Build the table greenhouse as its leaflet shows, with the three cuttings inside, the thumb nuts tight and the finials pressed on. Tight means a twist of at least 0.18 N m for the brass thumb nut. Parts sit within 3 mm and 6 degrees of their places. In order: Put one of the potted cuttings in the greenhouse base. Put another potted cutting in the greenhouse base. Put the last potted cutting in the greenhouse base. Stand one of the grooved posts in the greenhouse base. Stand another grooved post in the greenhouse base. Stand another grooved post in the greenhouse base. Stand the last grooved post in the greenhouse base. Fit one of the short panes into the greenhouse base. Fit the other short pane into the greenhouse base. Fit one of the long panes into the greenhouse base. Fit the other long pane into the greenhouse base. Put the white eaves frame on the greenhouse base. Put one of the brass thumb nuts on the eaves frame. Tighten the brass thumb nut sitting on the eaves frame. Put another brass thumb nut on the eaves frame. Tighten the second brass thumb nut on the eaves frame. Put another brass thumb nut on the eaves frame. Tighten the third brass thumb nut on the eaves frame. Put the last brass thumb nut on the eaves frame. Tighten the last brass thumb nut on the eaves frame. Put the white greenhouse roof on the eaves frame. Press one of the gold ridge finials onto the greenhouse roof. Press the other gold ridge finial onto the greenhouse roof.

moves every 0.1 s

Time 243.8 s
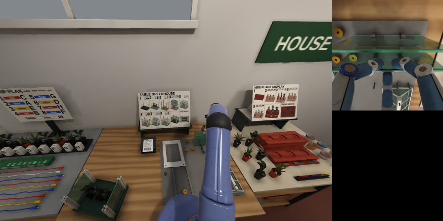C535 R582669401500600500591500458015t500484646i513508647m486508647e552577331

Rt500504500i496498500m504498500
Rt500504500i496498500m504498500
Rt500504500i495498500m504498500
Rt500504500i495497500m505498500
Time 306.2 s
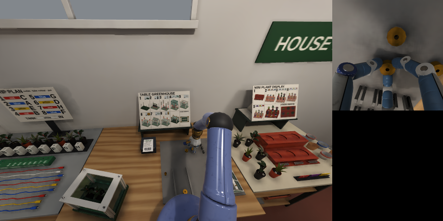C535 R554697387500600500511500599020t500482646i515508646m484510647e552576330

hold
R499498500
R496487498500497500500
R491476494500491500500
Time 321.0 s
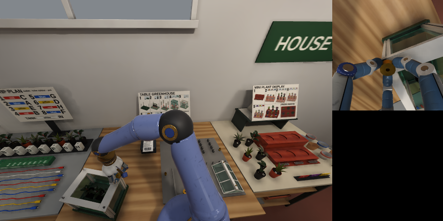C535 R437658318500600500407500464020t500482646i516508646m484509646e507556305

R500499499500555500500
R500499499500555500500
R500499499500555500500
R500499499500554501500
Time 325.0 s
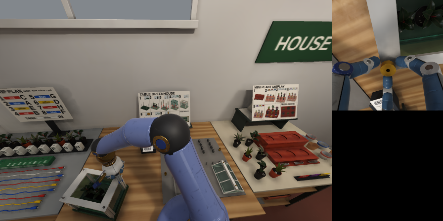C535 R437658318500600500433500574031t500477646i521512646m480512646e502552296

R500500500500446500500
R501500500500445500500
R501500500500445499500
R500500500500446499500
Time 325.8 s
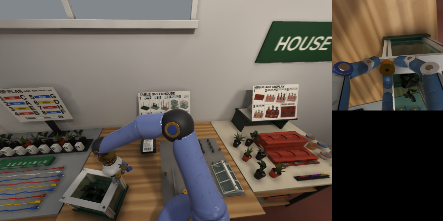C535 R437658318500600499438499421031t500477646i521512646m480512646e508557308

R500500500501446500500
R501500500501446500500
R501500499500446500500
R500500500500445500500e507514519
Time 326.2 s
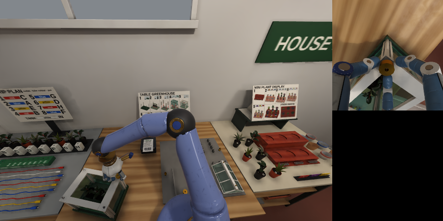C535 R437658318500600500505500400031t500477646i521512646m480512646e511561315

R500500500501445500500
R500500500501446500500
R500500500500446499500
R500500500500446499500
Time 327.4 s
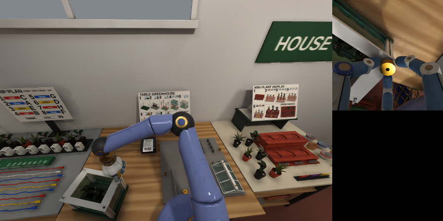C535 R437658318500600500600500497030t500477646i520512646m480511646e515573327

R500499500500505500500
R500499500500508500500t500504500i496498500m504498500
R500500500500526500500t500504500i496497500m504498500
R501500499500544500500t500499500i499499500m500499500
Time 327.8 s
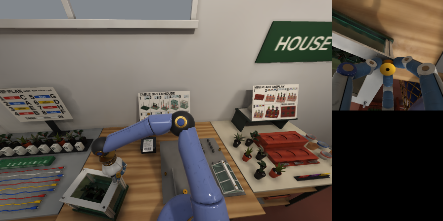C535 R437658318500600500595500469023t500481647i517510647m484511647e514571326

R500500499500553500500t500503498i495498497m504496497
R500500500500555500500t500507497i490496495m508493495
R500499501500555500500t500511495i487494493m511494494e496487486
R501499500500554501500
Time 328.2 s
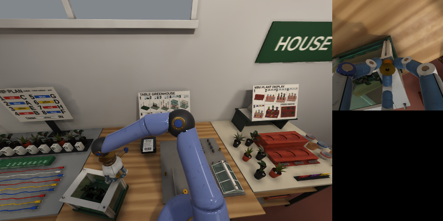C535 R437658318500600500551500414021t500481646i516510646m484508646e512565319

R501499500500554501500i489493495
R501499499500555500500t500509496i490493495
R501499499499555500500
R501499500499555500500
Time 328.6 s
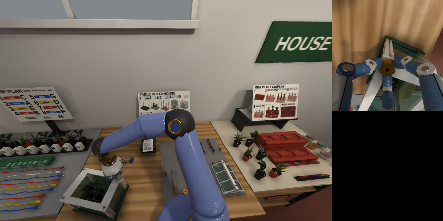C535 R437659318499600500462499407021t500481646i516509646m484508646e510559312

R501499499500554500500
R501499499500554500500
R501499499499554500500
R501499499499555500500
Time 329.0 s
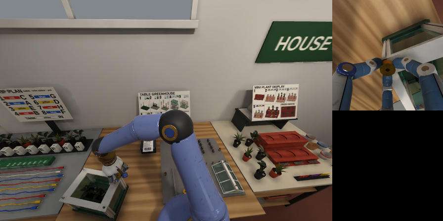C535 R437659318500600500407499464021t500481646i516509646m484509646e507555305

R501499498500555500500
R501499498500554500500
R501499499499554500500
R500499499499555500500
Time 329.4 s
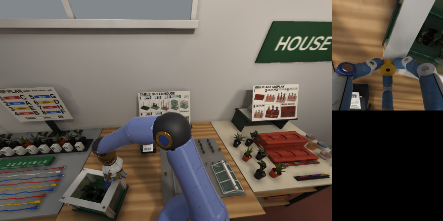C535 R437659318500600500406500534021t500481646i516510646m484509646e504553299

R500499498500555500500e495497490
R500499498500554500500
R500499499500554500500i490492494
R500499499500554500500
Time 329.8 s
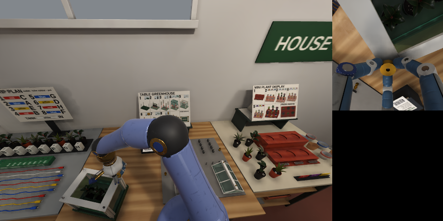C535 R437659318500600500470500596021t500482646i516510646m485509646e501552294

R500499499500555500500
R499499499500555500500
R499499499500554500500
R499499499500554501500
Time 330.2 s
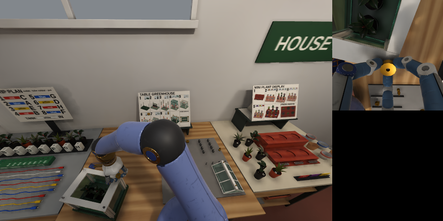C535 R437659318500600500550500587021t500482646i516509646m485509646e498551290

R500499499500555501500
R500499500500555500500
R500499500500554500500
R500499500500554500500
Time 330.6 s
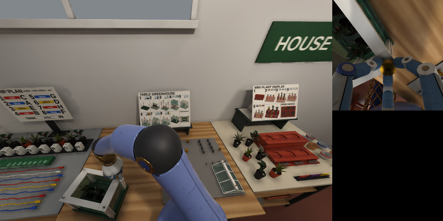C535 R437659318499600500597501523021t500482646i517509646m485509645e496551285

R500499500500555500500
R500499500500551500500m509494496
R500499500500532500500
hold
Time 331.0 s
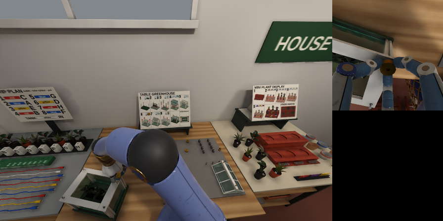C535 R437659318500600500594500465021t500481646i517509646m485509646e494551282

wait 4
R501499501
hold
hold
R501499500500498500500t500505498i494496497m505497498
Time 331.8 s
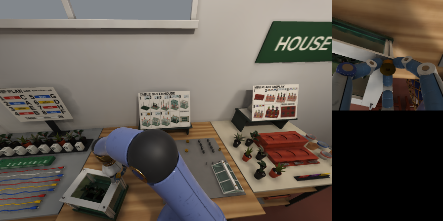C535 R437659318500600500594500465021t500481646i517509646m485509646e494551282

R501499500500496500500t500501500i500500501m501500500
R501499501500495500500t500499500i501500500m499501500
R500499501500491500500t500499500i502501500m499501500
R500500500500474500500t500498499i502501499m499501499
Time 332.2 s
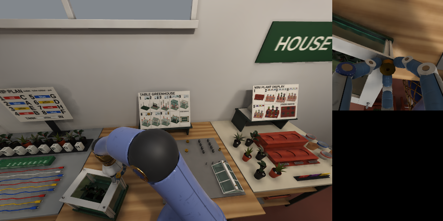C535 R437658318500600500596500471024t500480646i518510647m483509647e494551282

R501500500500456500500m499501499
R501499500501448500500
R500499500501446500500i501500500m499501500
R500500500500445500500t500499501i501501501m498502501
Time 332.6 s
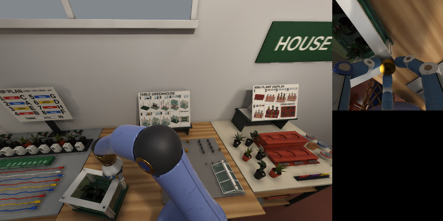C535 R437658318500600500590500544027t500478646i519511646m482510646e497551285

R500500500500445500500m498502501
R500500500500446500500t500499501m498501501e507501513
R500500500500446499500t500499500
R500500501500446499500
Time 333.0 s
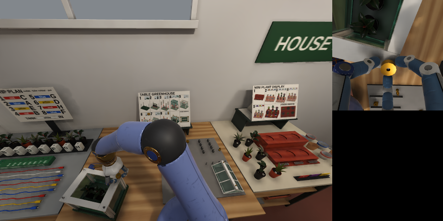C535 R437659318500600500529500596030t500477647i520512647m480512647e499551290

R500499500500446500500
R500499499500445500500
R501500500500445500500
R500500500500446500500
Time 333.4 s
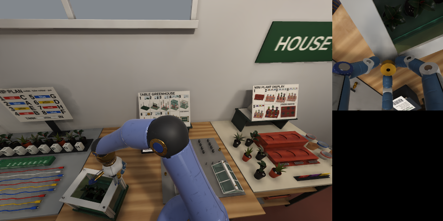C535 R437658318500600500450500586031t500476646i520512647m480511647e502552295

R500500500500446500500
R500500500500446499500
R500500500500446499500
R500500500500446500500
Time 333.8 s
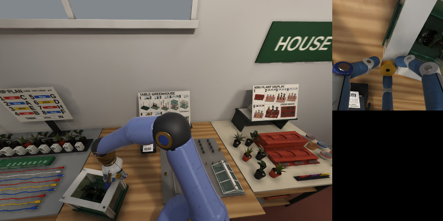C535 R437658318500600500403500523031t500476646i520512647m480511647e504553300

R500500500500445500500e508506517
R500500500500445500500
R500500500500446499500
R500500500500446499500
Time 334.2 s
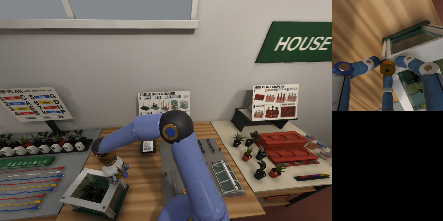C535 R437659318500600500417500444031t500476646i520512647m480511647e507556306

R500499500500446500500
R501500500500446500500
R501500500500446500500
R500500500500446500500
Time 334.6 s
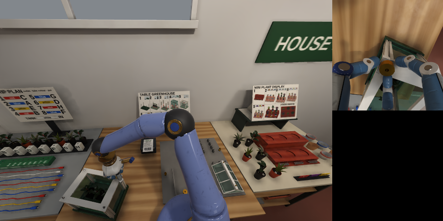C535 R437659318500600500484500401031t500476646i520512647m480511647e510560313

R500500500500445500500e507514518
R500500500501445500500
R500500500501446500500
R500500499500446500500
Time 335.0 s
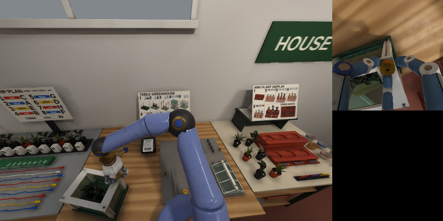C535 R437658318500600500561500421031t500476646i520512647m480511647e513565320

R501500500500446500500
R501500500500446500500e505518517
R500500500500449500500
R500500500500468500500
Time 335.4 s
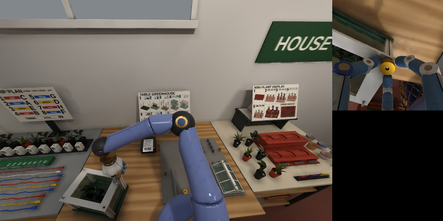C535 R437658318500600500598500480031t500476646i520512647m480511647e515573327

hold
hold
R500500500500500500500
hold
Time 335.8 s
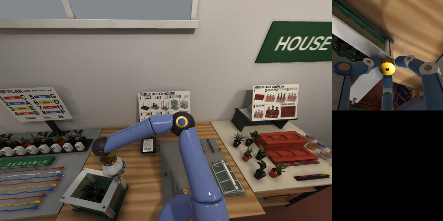C535 R437658318500600500600500499031t500476646i520512647m480511647e515573327

hold
R500500500500502500500t500502500i497498500m503499500
R500500500500505500500t500504500i495497500m505498500
R500499500500506500500t500504500m505497500
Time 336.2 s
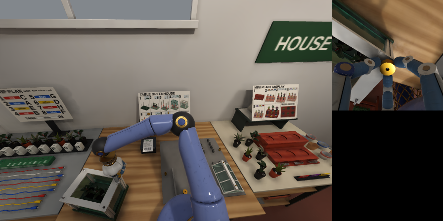C535 R437658318500600500600500495027t500478646i518510647m482511647e515573327

R500499500500509500500t500504501i495497500m505497500
R500500500500526500500t500505500i499500499m501499499
R500500500500544500500t500502499i495497498m504497498
R500500500500552500500t500506496i490495495m509494495
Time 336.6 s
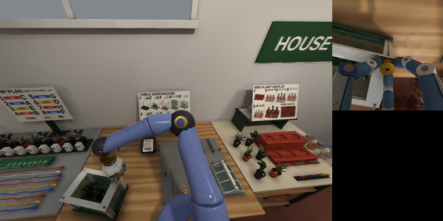C535 R437658318500600500586500450022t500480647i517509647m484510647e514569324

R500500500500554500500t500509495i486493493m513491493
R500500500500555500500e496487486
R500499500500555500500
R500499500500554500500
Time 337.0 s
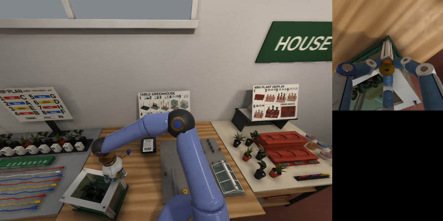C535 R437659318500600500522500402020t500481646i515509646m485510646e512563317

R500499500500554500500m511491494
R501499500500554500500
R501499500499555501500
R501499500499555501500
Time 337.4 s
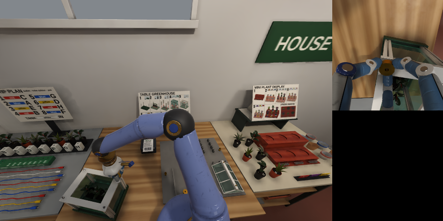C535 R437659318499600499444499417020t500481646i514509646m484509647e509558310

R501499501500554500500
R501499500500554499500t500509496i490492494
R501499500500555500500
R501499500500555500500
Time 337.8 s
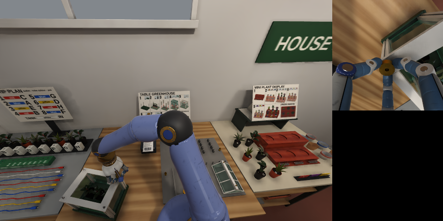C535 R437659318500600500403500475020t500481646i515509646m484509647e506555303

R502499500499554500500
R502500500499554500500
R502499499500554500500
R501499499500554500500
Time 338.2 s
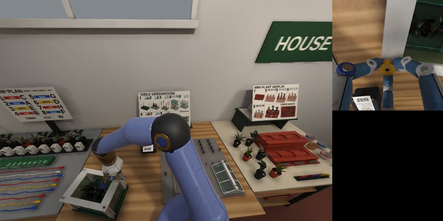C535 R437659318499600500421500561020t500481646i515509647m485510647e503553297

R501500499499554500500
R501499499499555500500e496498492
R501499498500555500500
R501500498500554500500m511490493
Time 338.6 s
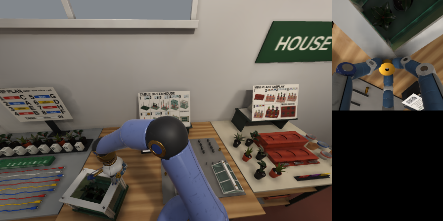C535 R437659318499600500491500600020t500481646i516508647m486511646e501552293

R501500498500554500500
R500500498499554500500
R500500498499554500500
R500500499500554500500
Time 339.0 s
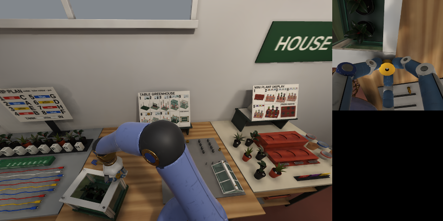C535 R437659318499600500566501575020t500481646i516508646m486510646e498551289

R500500499500555499500i488494495m510489494
R500500499500555500500
R499500499500554500500
R499500499500554500500
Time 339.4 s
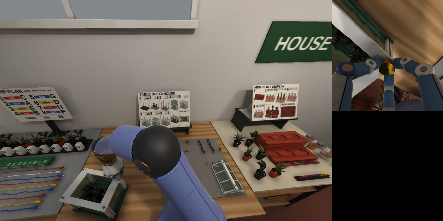C535 R437659318500600500600500503021t500480646i515508647m487512646e495551284

R499500499500551500500i490494494m509487493
R499500499500532500500i490495495m507483493
Rt500511495
hold
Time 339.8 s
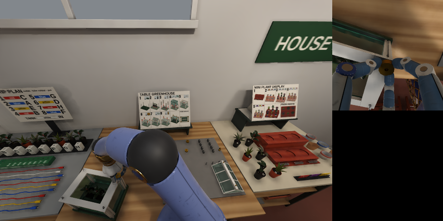C535 R437659318500600500593500464020t500480646i515509647m487511646e494551282

R499500499500500500500t500510496m506485494
hold
hold
R500500500500500500500
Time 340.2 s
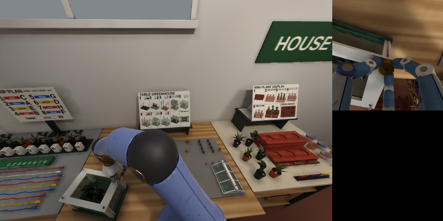C535 R437659318500600500593500464020t500480646i514509646m487510646e494551281

hold
Ri493494496
hold
hold
R500500500500500500500
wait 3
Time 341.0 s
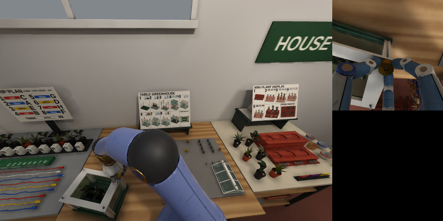C535 R437659318500600500593500463020t500480647i514509646m486510646e494551281

R499500500500497500500t500507497i496496498m505493497
R498500500500494500500t500501500i499499500m501499500
R498500499500493500500t500499500i501500500m499500500
R498500499500490500500t500498500i502500500m499500500
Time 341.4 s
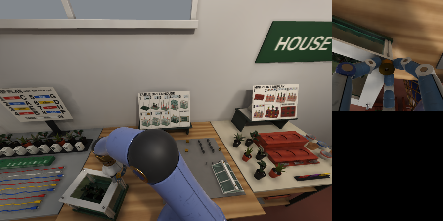C535 R437659318500600500596500471023t500479647i515511647m486511647e494551282

R499500500500474500500t500497500m498500500
R500500500500456499500t500497500i502500499m497501500
R500500500500447499500i502499499m497502500
R500501500500446500500i502500499m497502500
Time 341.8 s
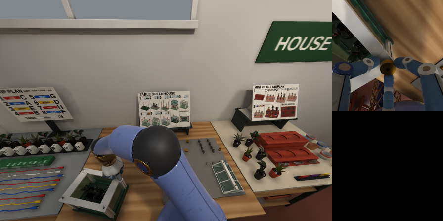C535 R437659318500600500594500534028t500476647i518511647m483512647e496551284

R501500500500446500500m499501500
R501500500500446500500
R500500500500446500500
R500500500500446500500
